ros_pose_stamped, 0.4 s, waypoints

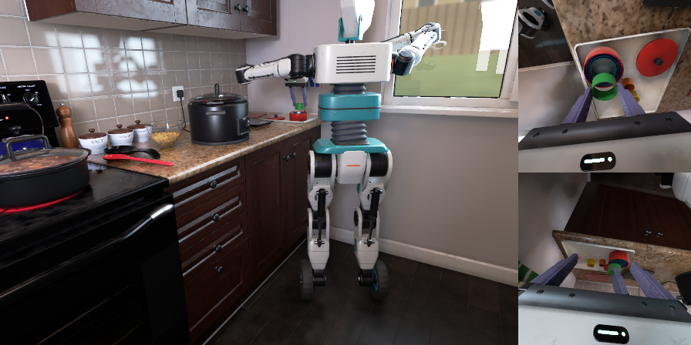R 367 -8 1084, 32 56 -77, -87 50 0, 128. L 414 201 1016, 30 -17 -94, 50 87 0, 59. Base. Camera -1555 357 1226, 95 5 -31, 4 -100 -3
right_pose: {position: {x: 0.3673, y: -0.0081, z: 1.0843}, orientation: {x: -0.470, y: 0.814, z: 0.173, w: 0.295}}
right_gripper: {position: 0.1280}
left_pose: {position: {x: 0.4142, y: 0.2007, z: 1.0160}, orientation: {x: 0.253, y: 0.952, z: -0.045, w: 0.168}}
left_gripper: {position: 0.0592}
base: {forward: 0.0000, left: 0.0000, turn_left: 0.000}

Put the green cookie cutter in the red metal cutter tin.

right_pose: {position: {x: 0.3673, y: -0.0077, z: 1.0844}, orientation: {x: -0.466, y: 0.816, z: 0.171, w: 0.295}}
left_pose: {position: {x: 0.3987, y: 0.2122, z: 0.9953}, orientation: {x: 0.258, y: 0.950, z: -0.044, w: 0.168}}
left_gripper: {position: 0.0557}
base: {forward: -0.0005, left: 0.0001, turn_left: 0.000}
